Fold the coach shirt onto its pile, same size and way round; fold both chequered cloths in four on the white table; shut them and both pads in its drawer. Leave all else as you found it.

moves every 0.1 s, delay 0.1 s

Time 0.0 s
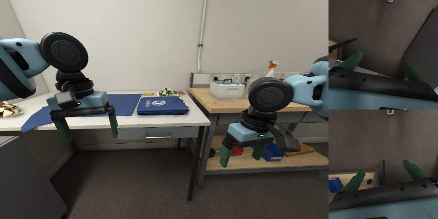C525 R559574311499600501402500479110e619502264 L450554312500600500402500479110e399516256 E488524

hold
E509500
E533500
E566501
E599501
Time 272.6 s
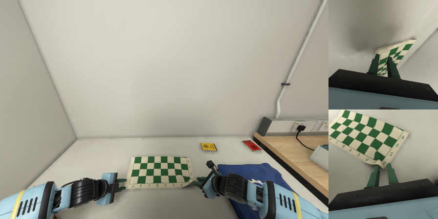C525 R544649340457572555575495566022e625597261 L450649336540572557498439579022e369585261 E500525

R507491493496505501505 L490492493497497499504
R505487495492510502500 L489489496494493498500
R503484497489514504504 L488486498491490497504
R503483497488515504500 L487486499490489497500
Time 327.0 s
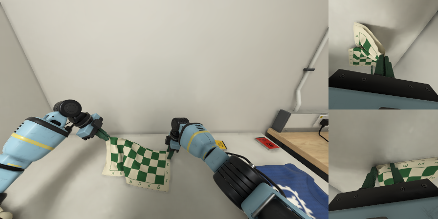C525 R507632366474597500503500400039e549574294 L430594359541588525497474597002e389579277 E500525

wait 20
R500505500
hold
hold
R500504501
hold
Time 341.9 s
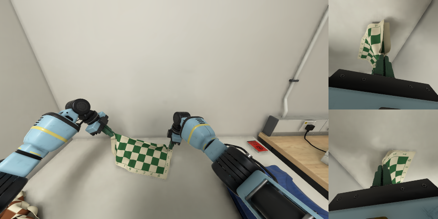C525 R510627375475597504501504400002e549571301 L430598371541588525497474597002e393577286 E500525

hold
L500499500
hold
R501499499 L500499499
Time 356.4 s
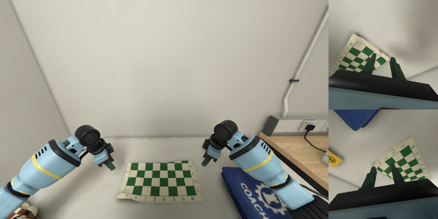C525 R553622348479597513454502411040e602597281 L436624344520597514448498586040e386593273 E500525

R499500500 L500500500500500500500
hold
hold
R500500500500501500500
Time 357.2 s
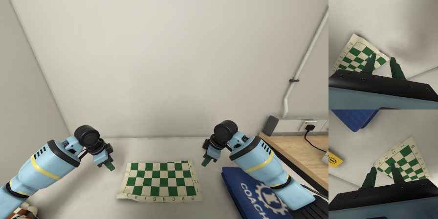C525 R552622347479597513453502412040e602597281 L436624344521597515449498586040e385593272 E500525

R493504487499512500500e508499495 L496505484507504497500
R493506483499515499500e506503494 L495506481509505496500
R492507481498517499497e502508493 L495507477510506495497
R491506480499517500500e503506494 L495506476511507495500
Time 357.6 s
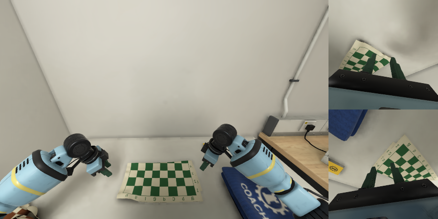C525 R550624342482597515438501421040e604598279 L434627337526594523453491588040e378595262 E500525

R490506480499518500500e505502495 L494506476512507495500
R491508480498518499500e505499497 L495507476511506495500
R492507481498518499500e505497499 L495506476511506495500
R491507480498518500500e504497499 L495507476511507495500
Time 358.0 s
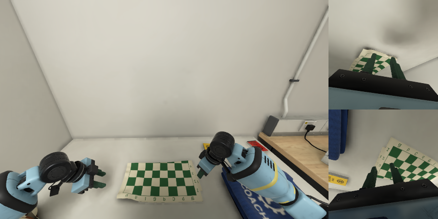C525 R545626334487598517420500440037e606600276 L432629327535586536460479589037e367593245 E500525

R491507480498517500500e502498499 L496506476511507495500
R492508484498516499500e499501500 L500506479512508497500
R494511487498515499500e498502501 L504508482512510500500
R494513490498513500500e499500501 L507509485513511501500
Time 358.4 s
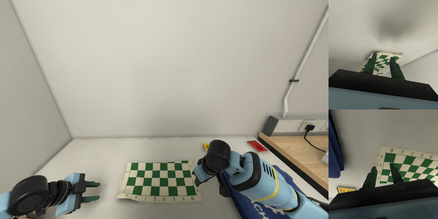C525 R542630326493598517407500463037e607599276 L430632317545577546468466588037e359583230 E500525

R495513493499512500500e497502500 L509509487514511502500
R495514493498512499500e494507499 L510510486514511503500
R494514493498512499500 L510509486513511503500
R495511494499511500500 L509507487511510503500
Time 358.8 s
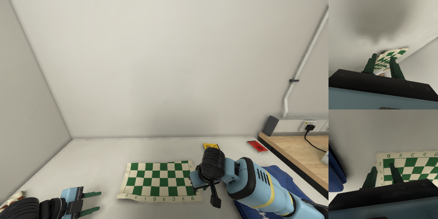C525 R539635322497599516402500481037e605601276 L434636311550568553483447583037e357578225 E500525

R496510495499509500500 L508507489510509502500
R497508496499507500500 L506506492508507502500
R497506497499505500500 L504505494505505501500
hold
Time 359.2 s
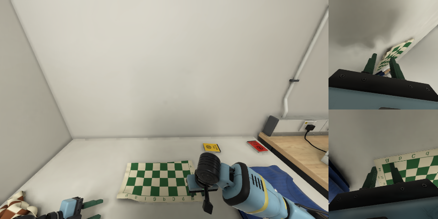C525 R537640319499599514400500496037e602604275 L437639306555561556497434575037e357578222 E500525

R500501500 L500501499501500500500
hold
L500500500500500500500
hold
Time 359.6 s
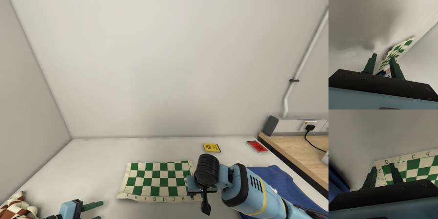C525 R537641319499599514400500497037e602604275 L437640305556561557497433574037e357578222 E500525

hold
L501500502501501502500
R500501500 L502501503503503503500
R500503500 L503502505504505505500
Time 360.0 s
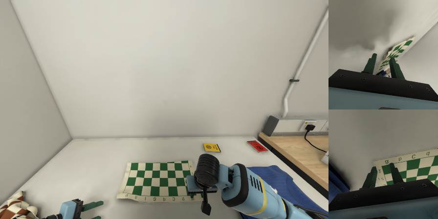C525 R537641319499599514400500497037e602604275 L437639306555561557499433574037e357578222 E500525

R500504501 L504502507506506506500
R500504501 L506502508507508508500
R500505501 L506504509508509509500
R500505501 L506504510509509510500
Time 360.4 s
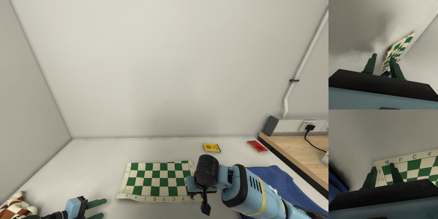C525 R537642319500599514400500497037e602605274 L440640309555561557514426566037e359583225 E500525

R500505501 L506503509509509510500
R500505501 L506503510509509509500
R500505501 L507503510508509509500
R500505501 L507503509507508508500
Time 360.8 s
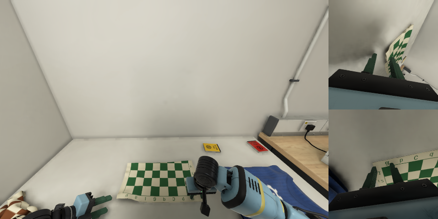C525 R537644320500599514400500497037e602606274 L443642313554561557533422553037e361588228 E500525

R500504501 L506502508505506506500
R500503501 L505502507503503503500
R500503500 L506501506
R500503500 L506500506
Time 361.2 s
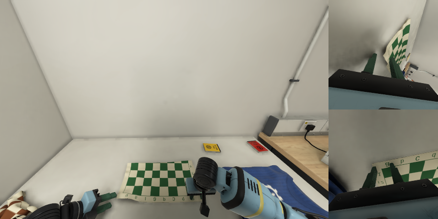C525 R537646320500599514400500497037e602606274 L445643316554562557543421545037e363591231 E500525

R500503500 L506500506
R500503500 L505501506
R500503500 L505501507
R500503500 L506500507
